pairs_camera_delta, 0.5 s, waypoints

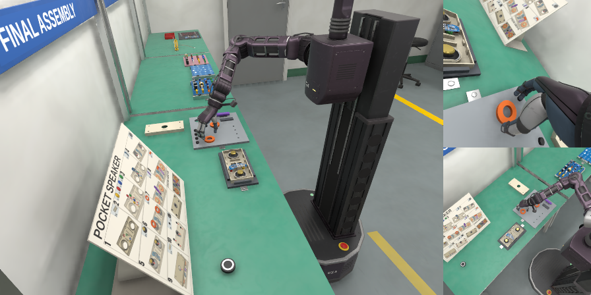R -54 -59 1147, 5 82 56, -76 40 -52, 55, tips 13 6 105, 20 73 106, 5 73 105, -8 33 55, -18 32 50. Base. Camera 624, -5 -83 -56

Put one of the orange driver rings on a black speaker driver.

position x=+1 y=+18 z=+11 rotation rx=-0.4 ry=+0.3 rz=+0.5 grip=-1 thumb thumb_x=+0 thumb_y=+0 thumb_z=+0 index index_x=+0 index_y=+0 index_z=+0 middle middle_x=+0 middle_y=+0 middle_z=+0 ring ring_x=+0 ring_y=+0 ring_z=-1 little little_x=+0 little_y=+0 little_z=+0
